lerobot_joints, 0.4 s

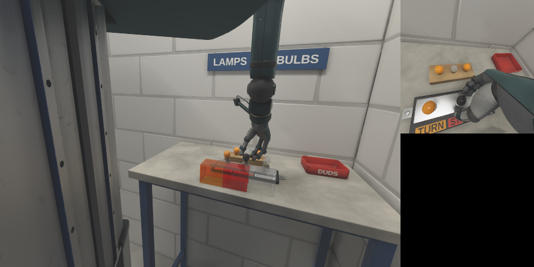R joints -52 70 106 -16 40, 316 377 948, -41 11 -91, 89 29 -36, 43, tips 15 17 125, 24 76 126, 6 75 126. Torso joints 965. Base. Camera 39 -190 1164, 17 96 -23, 99 -17 3
{"j1.pos": -51.6, "j2.pos": 70.4, "j3.pos": 106.1, "j4.pos": -16.0, "j5.pos": 40.3, "grip.pos": 44, "thumb_x.pos": 15.5, "thumb_y.pos": 17.4, "thumb_z.pos": 124.8, "index_x.pos": 23.9, "index_y.pos": 75.6, "index_z.pos": 125.5, "middle_x.pos": 6.0, "middle_y.pos": 74.6, "middle_z.pos": 125.8, "t1.pos": 964.5, "forward.pos": 0.0, "left.pos": 0.0, "turn_left.pos": 0.0}

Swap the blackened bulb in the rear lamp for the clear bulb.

{"j1.pos": -52.2, "j2.pos": 71.8, "j3.pos": 105.2, "j4.pos": -16.8, "j5.pos": 40.2, "grip.pos": 30, "thumb_x.pos": 15.5, "thumb_y.pos": 24.0, "thumb_z.pos": 123.8, "index_x.pos": 23.4, "index_y.pos": 70.5, "index_z.pos": 125.0, "middle_x.pos": 6.0, "middle_y.pos": 70.4, "middle_z.pos": 124.3, "t1.pos": 964.6, "forward.pos": 0.0, "left.pos": 0.0, "turn_left.pos": 0.0}
